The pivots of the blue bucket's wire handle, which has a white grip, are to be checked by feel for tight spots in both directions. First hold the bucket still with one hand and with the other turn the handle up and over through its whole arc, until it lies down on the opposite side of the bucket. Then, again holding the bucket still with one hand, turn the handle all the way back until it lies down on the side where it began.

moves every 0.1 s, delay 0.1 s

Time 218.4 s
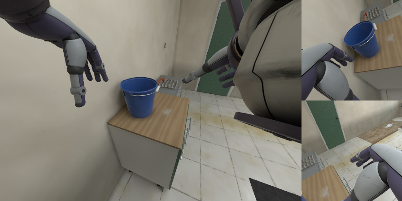C534 R541523320475569569594501533106t516488636i528615637m505616638r482616634 L465524308500600501508501400106t517512636i528385637m505384638r482384634

hold
Rt508504502i500504499m500501500
Rt541529501i502517492m500512499r500505499
Rt563562485i503527485m500527494r498516494
Rt554589463i504537472m500542482r497530486
Rt511595448i503526478m500539477r497529483
Rt484567459i502513487m500523484r497527479
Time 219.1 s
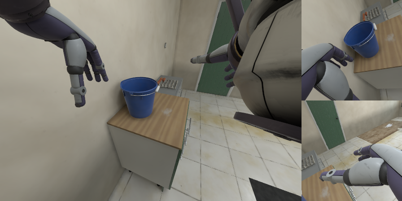C534 R541523320475569569594501533072t587562613i532649616m505652627r480639625 L465524308500600501508501400106t517512636i528385637m506384638r482384634

Rt477533480i500503496m500509491r499511490
Rt487510496i500501498m500500499
Rt496496508i499493507m500470520r501487511
Rt490488515i498485514m500409523r506440526
Rt482481517i497471522m500375483r510389500
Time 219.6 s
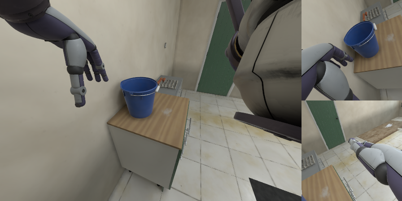C534 R541523320475568569594501533026t564609588i533653612m506649629r479648618 L465524308500600501508501400106t517512636i528385637m506384638r482384634

Rt474483512m500398449r509391464
Rt480489505r505432443
Rt491493502i499493504r501477465
Rt498496500m500497490
Rt500496501i500498501m500499495r500499492 Li500501500r500501500
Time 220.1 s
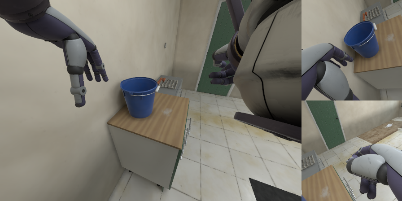C534 R541523320475569569594501533000t537589603i530625632m506528587r490525584 L465524308500600501508501400106t517512636i528385637m505384638r482384634

R495504505501501496500 L500498499t500494501i499506501m500506500r501506500
R487509513502501491500 L500494498501500499500t500489501i499511501m500512500r501512500
R477517524502502484500 L501490498502500497500t500488501i499513500m500512500r501512500
R470524534504504478500 L501486497503499496500t500488500i499511500m500512500r501512500
R464529540505504474500 L501485497504500496500t500489500i499510500m500512500r501512500
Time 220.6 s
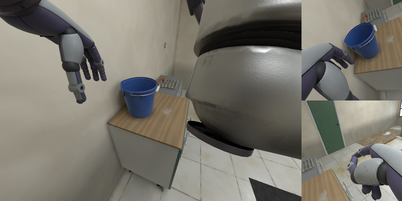C534 R534528328490570571594483531000t536586604i529624633m505528583r489525577 L466521307502600503508502400087t517500637i527398638m505396638r483396634

R463529540504503473500 L502486498504501496500t500489500i499512500m500512500r501512500
R462528540503502474500 L504489502503501496500t500489500i499511500m500512500r501512500
R461528540503501475500 L505491505504502496500t500490500i499511500m500512500r501512500
R460527540501501475500 L507493509504504496500t500491500i499512500m500512500r501512500
R458526539500501475500 L508496513504505495500t500491500i499511500m500511500r501510500
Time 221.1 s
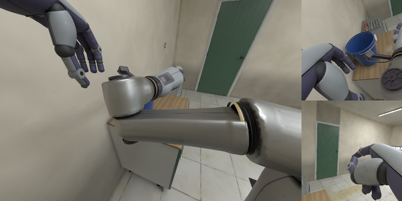C534 R515544350526561575575438524000t536586604i529624633m506528583r489525577 L468515308510599510506510401052t517484637i526415638m506416638r485415634

R458524538499501476500 L511501520505506495500t500491500i499506500m500505500
R455524538498501476500 L511504525506508495500t500497499i500504499m500502499
R456523537496502478500 L513508532507511495500t501483496i499511497m500507498
R455524537495501478500 L514513540509513494500t500498500i500501500m500501500
R457523534494501479500 L515517545511513493500t500492499i500504500m500502500
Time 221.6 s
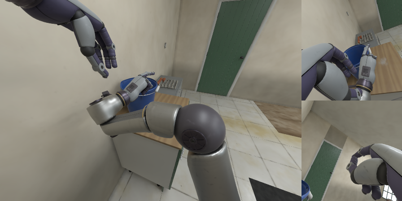C534 R492557371553547570542413527000t536586604i529624633m506528583r489525577 L475517322521596518491520402024t517469635i524429637m505426637r486423634

R458523531493501480500 L517521550513514492500t499505502i500495501m500497501
R462522527493501482500 L517523551514514492500
R466520523493500484500 L517524551515512493500
R469520521493500485500 L517526550516510493500t500502500
R471519519493500486500 L518527550516509493500
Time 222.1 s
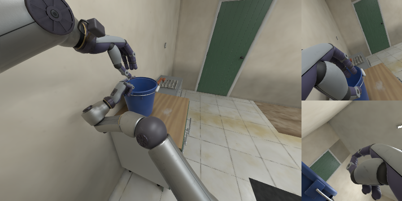C534 R472569386570535563511408538000t536586604i529624633m505528583r489525577 L485528350538587533472544415031t516472637i525425638m505424638r486423634

R474519517493500488500 L517526547516506494500
R480516514494500490500 L516524540515502495500
R483514511496499491500 L514521532513500496500
R488512509497499493500 L512517525510500497500
R492507505498499496500 L508511516507499498500
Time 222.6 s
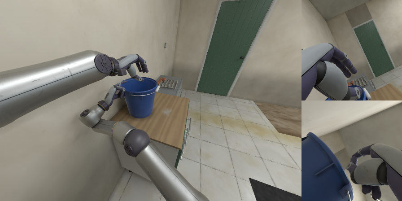C534 R461578393577526559493413548000t536586604i529624633m506528583r489525577 L494540372548572550471567432032t516473637i525425638m506424638r486423634

R496503503
R499500500500500500500 L501500501
hold
hold
R500499500 L502501501
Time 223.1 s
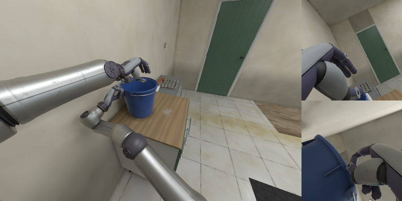C534 R460580394577525558491414550000t536586604i529624633m505528583r489525577 L495541375549569554472571435032t516473637i525425638m505424638r486423634

L509502505503500499500
L518505511508499497500
L523510517511496496500
L521513520511493497500
L515514518508491499500
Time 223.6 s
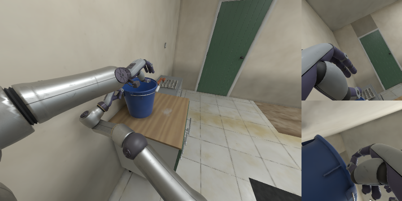C534 R460579394577525558491414550000t536586604i529624633m506528583r489525577 L503544381549560563477579443032t516473637i525425638m506424638r486423634

L508512512505492500500
hold
L500502501501499500500
L500500500
hold
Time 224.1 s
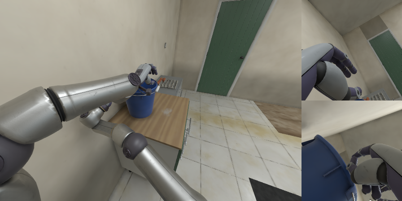C534 R460579394577525558491414550000t536586604i529624633m505528583r489525577 L506548386543555572483583447032t516473637i525425638m505424638r486423634

hold
L506503503503497500500
L514507508506492500500
L523513511510485501500
L528517512514478502500
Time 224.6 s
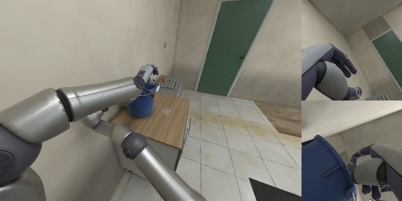C534 R460579394577525558491414550000t536586604i529624633m505528583r489525577 L510549388537550578487586451032t516473637i525425638m506424638r486423634

L529524507514473503500
L521528500513472504500
L508534491512474505500
L494540484510476506500
L485539483507480505500
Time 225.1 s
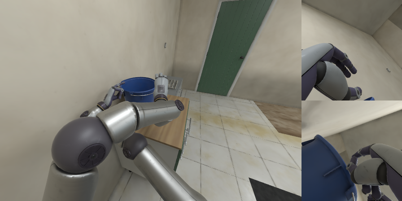C534 R460579394577525558491414550000t536586604i529624633m505528583r489525577 L518564389493530595500595470032t516473637i525425638m506424638r486423634

L481536487505486504500
L482529491503490503500
L484523495502493503500
L490513498501496502500
L495506500
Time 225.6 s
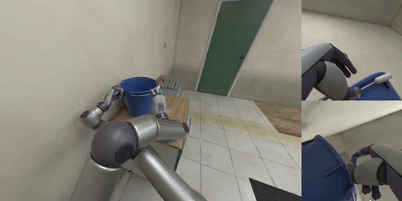C534 R460579394577525558491414550000t536586604i529624633m506528583r489525577 L508579383471521593499597477032t516473637i525425638m506424638r486423634

hold
hold
R500505502500499500500 L495499511t500501500i500498500m500499500r500499500
R501511505500498501500 L491498521501501502500t500507500i501493500m500493500r499494500
R501513507500498501500 L489498524r499493500
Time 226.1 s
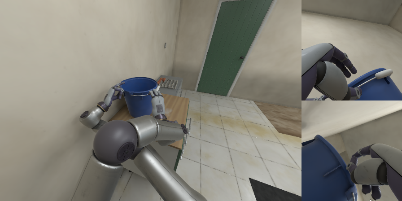C534 R460581395577525559490414550000t536586604i529624633m506528583r489525577 L506580387470521593498597477033t516473637i525424638m506423638r486423634

R501513506500498501500 L491497520501502502500
R500514504 L492498517r500498500
R500513501 L493499514501501502500
R500511500 L495499511
R500508500 L497499508
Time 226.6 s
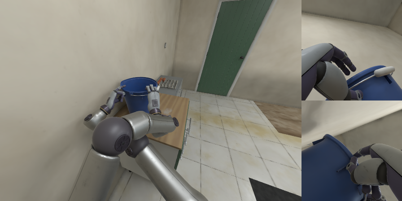C534 R460588397575526561490414549000t536586604i529624633m506528583r489525577 L501579396471518594494598479045t516479637i525418638m506417638r485417634

hold
R500503500
R500502500499500500500
Ri500496502
L500499500500500499500t500497500i500502500m500503500r500503500
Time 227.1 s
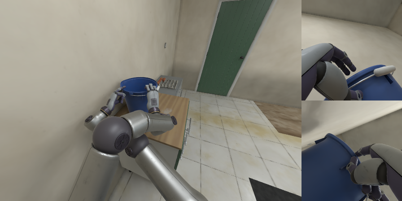C534 R460589397575527561491413549000t536586604i530627631m506528583r489525577 L501578398472518594494598479046t516479637i525418638m505417638r485417634

Ri499495503 L501492500499498493500i500501500m500501500
R500501500i499494503 L501486499499496486500r500505500
Ri499493503 L501485498499496486500t500497500i500503500m500503500
Ri499495502 L500487499499497489500t500498500i500501500m500501500r500504500
Ri499494503 L500492500500498494500
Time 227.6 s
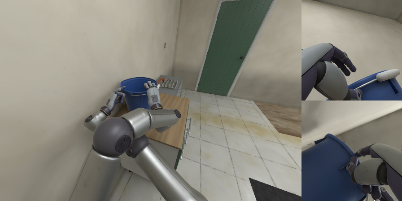C534 R460589397575527561491413549000t536586604i530626632m505528583r489525577 L501573397471525592514597478040t516477637i525421638m506420638r486422634

Ri499493503 Lt500498500m500501500r500503500
Ri499493503 Lm500501500
Ri499495502 Li500501500
Ri499494502 Lt500498499r500501500
L499499500500500499500t500498499
Ri499493503 L498494501500499494500t500498500m500501500
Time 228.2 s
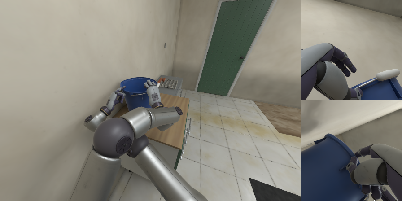C534 R460589397575527561491413549000t536586604i529625632m505528583r489525577 L501572397471526592516596478038t516475637i525421638m506421638r486426634

L497487502499497489500
L495482502499496484500t500498500
L492479502499495479500i500501500
L489478503498495477500r500501500
L487477504498495476500
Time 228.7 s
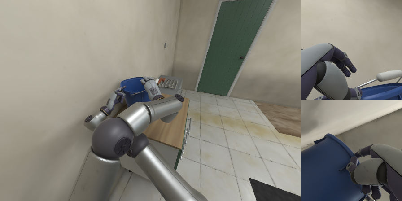C534 R460589397575527561491413549000t536586604i529624633m506528583r489525577 L497563398474537589548585479036t516475637i525422638m505422638r486426634

L484478505498496476500t500498500
Ri499494502 L481480505499496476500
L479483507499497477500
Ri499493502 L478486508498498477500i500501500m500501500
L476488509498498476500
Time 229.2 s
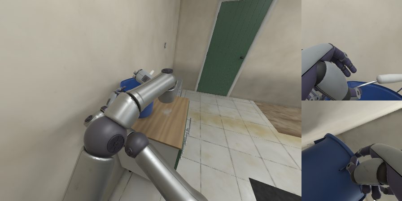C534 R460589397575527561491413549000t536586604i529624633m506528583r489525577 L487553401488548587581555481035t516473637i525422638m505422638r486427634

Ri499494502 L476491508499498476500r500501500
Ri499494502 L474494508499498476500t501498500m500501500
Ri500495502 L472495507499498476500
L472498506499498477500
L473500505500497478500i500501500r500501500
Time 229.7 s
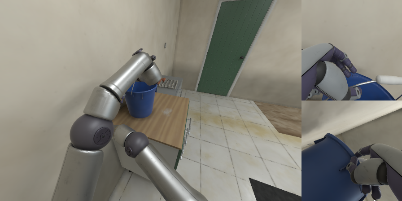C534 R460589397575527561491413549000t536586604i529623633m506528583r489525577 L474550405507551586598513484032t517472637i525423638m506423638r486428634

Ri499494503 L473502506500497478500m500501500
L474503507501498477500t500499500
Ri499494502 L475502510503498478500
L478501510504497479500t500499500i500501500
L483502509503497483500t500498500m500502500r500502500
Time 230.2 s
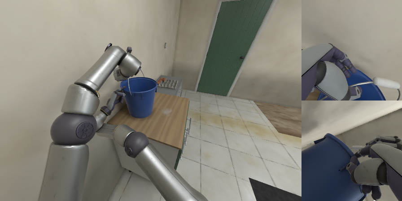C534 R460589397574527561491413549000t536586604i529623633m506528583r489525577 L462551409522543588596476488031t517471637i525424638m505424638r486428634

R500501501 L488501506503498488500t500495500i499506500m500505500r500504500
R500494501i499494503 L494501503502499494500i499509500m500499500r500501500
R499488497 L498499501500500498500t499495500i500504500m500498500
R494489484498499500500 L500500500i500504500
R487493469497498501500i500504498 Lt500499500i500499500m500503500r500501500
